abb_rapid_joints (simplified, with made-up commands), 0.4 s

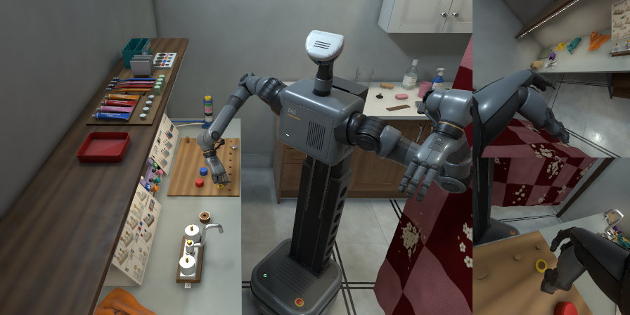R joints -48 63 9 124 95 -54 -79, 245 -364 47, 0 1 -100, 31 95 1, 24, tips 17 18 107, 26 74 109, 6 44 75, -13 40 67. L joints -24 67 89 135 107 -114 23, 266 441 545, 0 0 -100, -100 0 0, 96, tips 17 13 122, 29 -106 123, 6 -107 125, -18 -107 121. Torso joints 776. Base. Camera 1124 593 1158, -58 -56 -60, -69 72 0
T_ROB_R: MoveAbsJ [-48.4,62.6,8.7,124.0,94.9,-54.1,-78.8], v10, fine, tool0;
T_ROB_R: g_MoveTo 24.0;
T_ROB_R: Set_thumb [17.4,18.3,107.1];
T_ROB_R: Set_index [26.4,73.9,109.0];
T_ROB_R: Set_middle [5.6,43.7,75.4];
T_ROB_R: Set_ring [-13.1,40.1,67.0];
T_ROB_L: MoveAbsJ [-24.4,67.3,88.6,135.5,106.9,-114.0,23.3], v10, fine, tool0;
T_ROB_L: g_MoveTo 96.0;
T_ROB_L: Set_thumb [16.9,12.7,121.9];
T_ROB_L: Set_index [29.1,-106.0,123.5];
T_ROB_L: Set_middle [5.6,-106.9,124.6];
T_ROB_L: Set_ring [-18.0,-107.0,121.0];
Set_torso [776.1];
Set_base [0.0,0.0,0.0];

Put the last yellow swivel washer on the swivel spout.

T_ROB_R: MoveAbsJ [-47.5,62.4,7.5,123.0,94.5,-53.9,-79.1], v20, fine, tool0;
T_ROB_R: g_MoveTo 24.3;
T_ROB_R: Set_thumb [17.5,18.1,107.2];
T_ROB_R: Set_index [26.5,73.7,108.7];
T_ROB_R: Set_middle [5.6,43.7,75.5];
T_ROB_R: Set_ring [-13.1,40.1,67.2];
